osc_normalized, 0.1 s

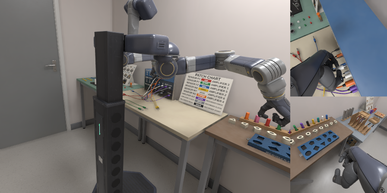R 243 -638 248, 30 32 -90, 42 -89 -18, 10, tips 17 29 106, 18 65 108, 6 43 74, -10 40 66, -21 39 59. L 661 372 193, 33 -46 -82, 2 -87 50, 0, tips 18 -36 105, 18 -58 107, 7 -45 63, -10 -44 55, -22 -42 51. Base. Camera -504 -717 496, 64 70 -30, 75 -66 6

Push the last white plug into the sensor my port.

[0.000, 0.000, 0.000, 0.000, 0.000, 0.000, 0.78, 0.000, 0.000, 0.000, 0.000, 0.000, 0.000, 0.000, 0.000, 0.000, 0.000, 0.000, 0.000, 0.000, 0.000, 0.000, 0.014, 0.001, 0.001, 0.000, 0.000, 0.000, 1.00, 0.000, 0.000, 0.000, 0.000, 0.000, 0.000, 0.000, 0.000, 0.000, 0.000, 0.000, 0.000, 0.000, 0.000, 0.000, 0.000, 0.000, 0.000]
